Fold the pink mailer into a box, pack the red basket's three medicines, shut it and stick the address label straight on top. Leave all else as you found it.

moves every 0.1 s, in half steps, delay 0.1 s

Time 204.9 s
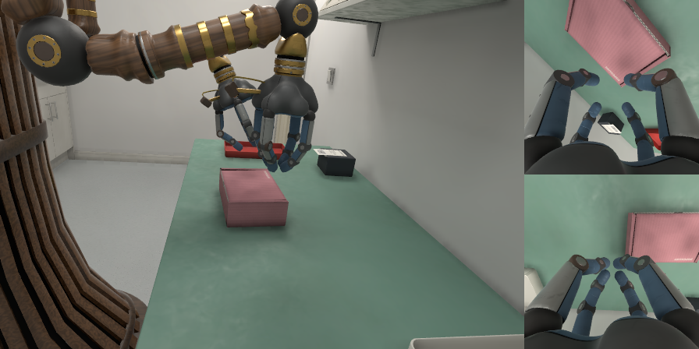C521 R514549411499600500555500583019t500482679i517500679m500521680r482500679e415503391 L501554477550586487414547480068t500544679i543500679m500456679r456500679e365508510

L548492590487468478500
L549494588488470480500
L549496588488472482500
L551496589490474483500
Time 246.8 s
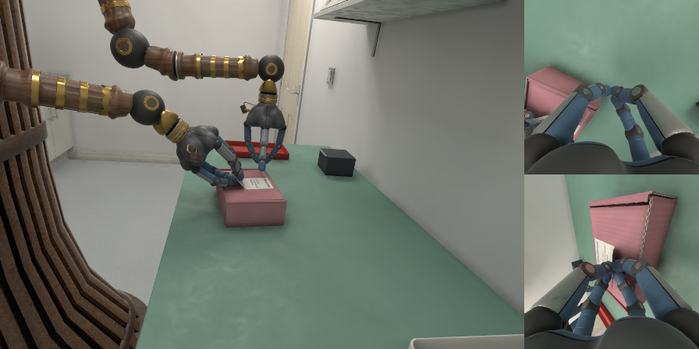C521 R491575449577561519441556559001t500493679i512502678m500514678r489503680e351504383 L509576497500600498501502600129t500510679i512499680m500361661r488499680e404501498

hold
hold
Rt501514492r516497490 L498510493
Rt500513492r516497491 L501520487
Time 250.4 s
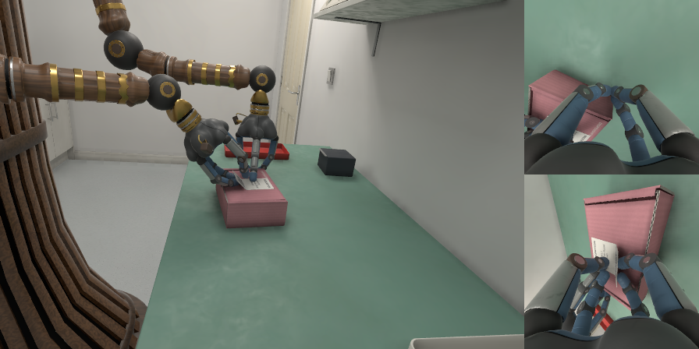C521 R493573450565575516432547556028t500480679i523503677m500528678r480501679e358505384 L503584491500600493502507600132t500510679i512499680m499358660r488499680e399503499

R503498497492500531500i506493502m500495500 Lm499507504
R505498498492500531500i505493502m500495499
R505500498492500531500m500495500 Lm501507505
R503500497492500531500i505495503 Lm502508505
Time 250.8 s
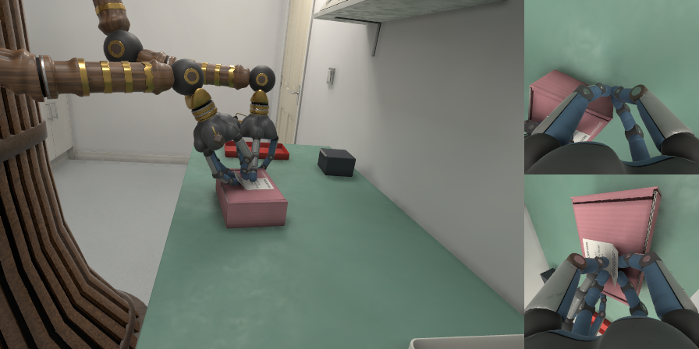C521 R493574450546588512423533554023t500480679i524500677m500523679r480500679e369507387 L503584491500600493502507600131t500510679i512499680m499359660r488499680e399503499

R503500499493500529500i499500501m500498500 Lm503508505
R503500499493500523500i494503500
R502500501495500517500i492504499
R500498500497500512500 Lm500508505
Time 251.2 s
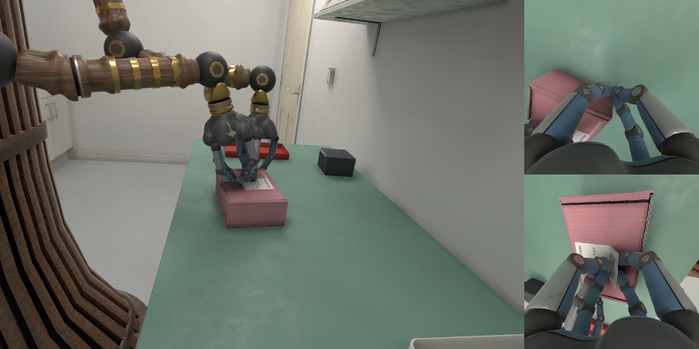C521 R493575450529596507418521553020t500480679i524498680m500520679r480500679e382508392 L503584491500600493501507600131t500510679i512499680m501359660r488499680e399503499

R498498499 Lm499508505
Lm498508505
Lm497509505
Lm497509506
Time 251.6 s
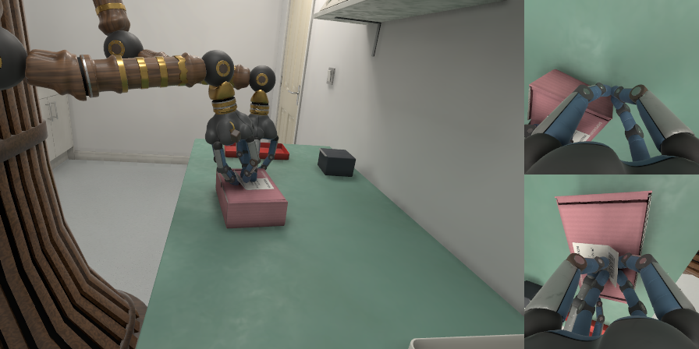C521 R493574450525597506417518552020t500480679i520500679m500520679r480500679e385508393 L503584491500600493501507600131t500510679i512499680m500359660r488499680e399503499

R496498499
R492496499499500502500
R490496498 Lm499509506
R492494499499500502500 Lm500509506
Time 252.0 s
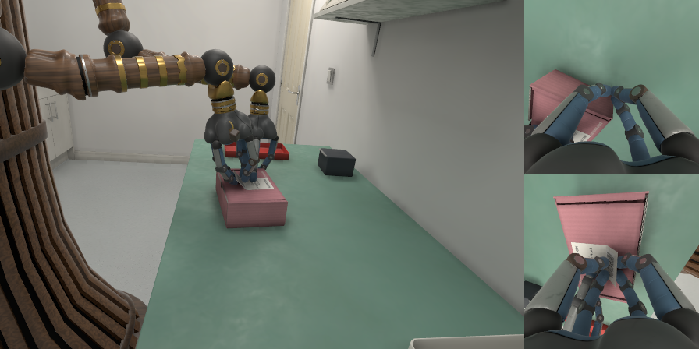C521 R492574449524597506417518552020t500480679i520500679m500520679r480500679e385508393 L503584491500600493502507600131t500510679i512499680m499359660r488499680e399503499

R492490499499500504500 Lm501509506
R492486499499500504500 Lm502509506
R494484498499500504500 Lm502509506
R494482498500500504500 Lm502510506
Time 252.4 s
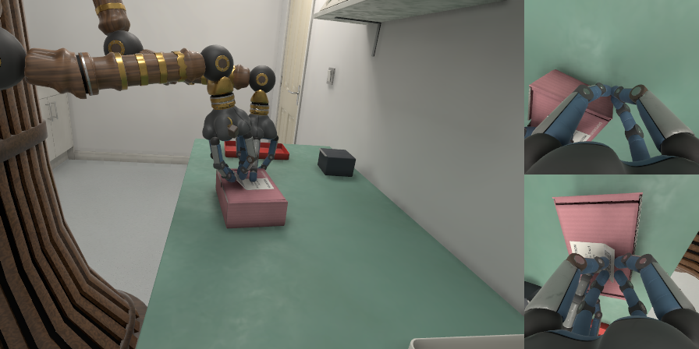C521 R490572449522597505416516552020t500480679i520500679m500520679r480500679e385508393 L503584491500600493502507600131t500510679i512499680m500359660r488499680e399503499

R496480499500500506500
R496478500497500507500
R497474501497500507500 Lm500510506
R497474501498500510500 Lm499510506
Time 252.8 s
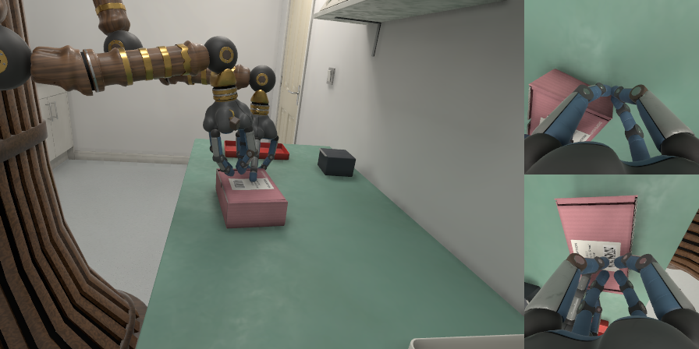C521 R490567449518598504416513552020t500480679i520500679m500520679r480500679e387508393 L503584491500600493501507600130t500510679i512499680m501360660r488499680e399503499

R498484499 Lm498510506
R498494499 Lm497510506
hold
hold
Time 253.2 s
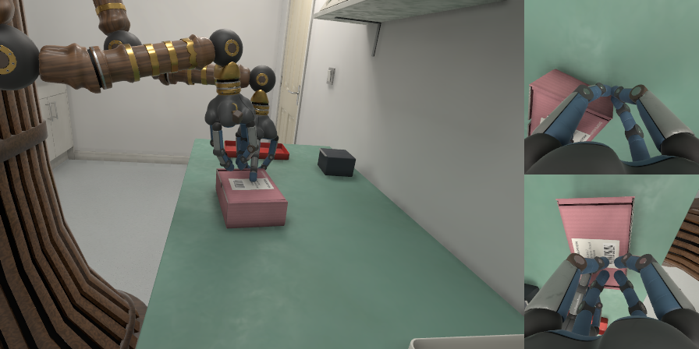C521 R489564449514599504415510552020t500480679i520500679m500520679r480500679e390508394 L503584491500600493502507600130t500510679i512499680m500360660r488499680e399503499

hold
hold
R502500501 Lm500510507
R501500503 Lm501510507
R499500502 Lm502510507
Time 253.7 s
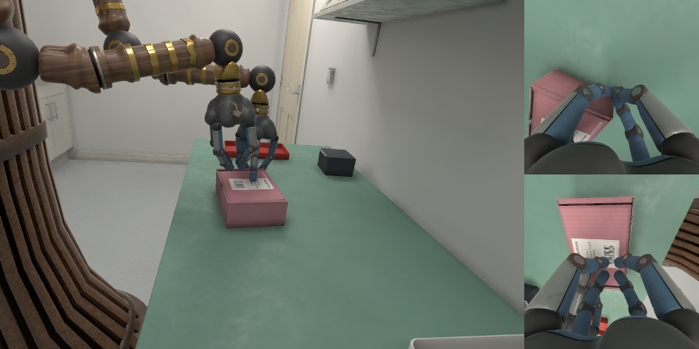C521 R489565449514599503415510552020t500480679i520500679m500520679r480500679e390508394 L503584491500600493502507600130t500510679i512499680m499360660r488499680e399503499

Lm503511507
hold
hold
L495494507m501512508
L496480511m499512508
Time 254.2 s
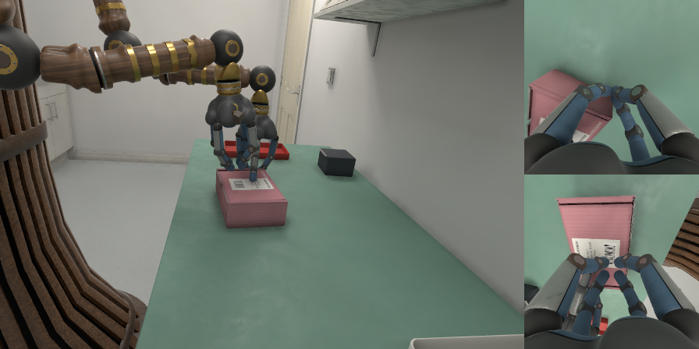C521 R489565449514599503415510552020t500480679i520500679m500520679r480500679e390508394 L503584491500600493501507600131t500510679i512499680m501359660r488499680e399503499

L497470514m498509506
L496464522m496503502
L491460550m498494496
R498502499499500502500 L484458578m500492495
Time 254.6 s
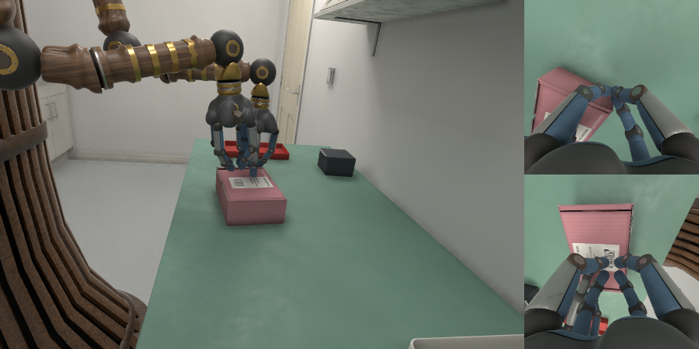C521 R490565449514599503415510552020t500480679i520500679m500520679r480500679e390508394 L503578495500600497501503600121t500510679i512499680m499369667r488499680e398503500

R505518498497500507500 L477456585502494501500m501492495
R513534499496500516500 L466454581502488501500
R513538499497498518500 L448450565500482500500m501498498
R510534497497498514500 L431450550500476500500
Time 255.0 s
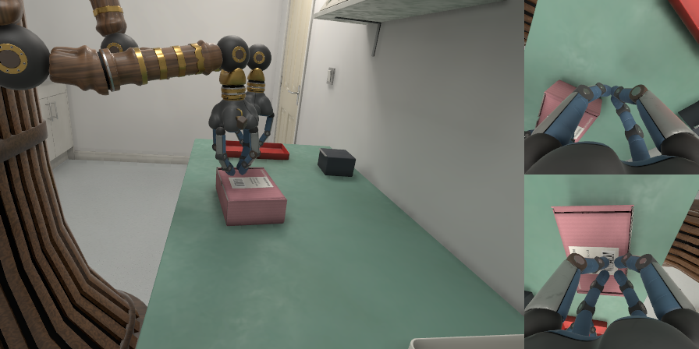C521 R491569449507600502415505552020t500480679i520500679m500520679r480500679e395507396 L497568512501600498497502600129t500510679i512499680m499361661r488499680e393505504

R501530498497500507500 L418446534502472501500
R496524499499500502500 L414448522501474503500
R496520499 L444468510499484502500
R496518499 L482490502
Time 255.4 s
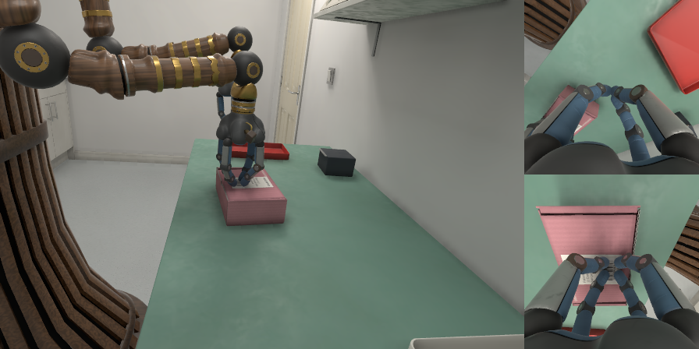C521 R492576449500600500414500551020t500480679i520500679m500520679r481500679e401506398 L481556521501600498478502597129t500510679i512499680m500361661r488499680e378507510

Rr499500500
R497514497
R497498497
R503480499t500499501r498499501
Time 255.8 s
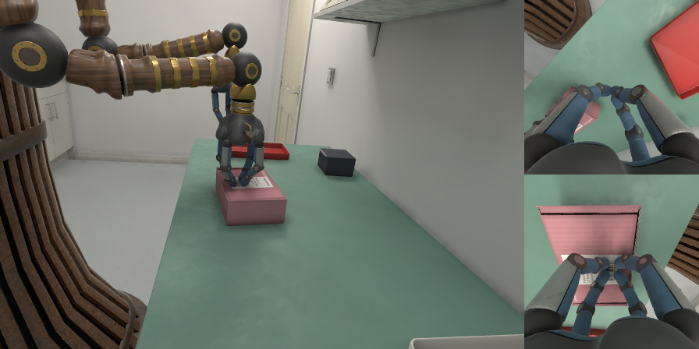C521 R492576449501600500414501551019t500481678i520501679m500520679r481501678e401506398 L479555521501600498475502597129t500510679i512499680m500361661r488499680e377507510

R527478507
R547488512r500500501
R539504511
R519514506r501500500
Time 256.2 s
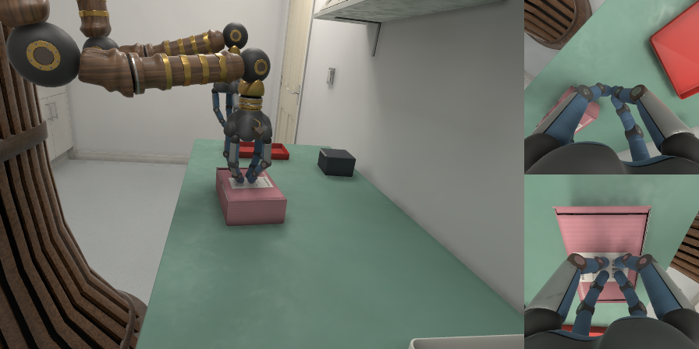C521 R498573450500600500414500551020t500480679i520500679m500520679r480500679e407505399 L479555521501600498475502597129t500510679i512499680m500361661r488499680e377508510

R504520500
R501518498 L496498499
R496518499
R496514499t500498501r498498501
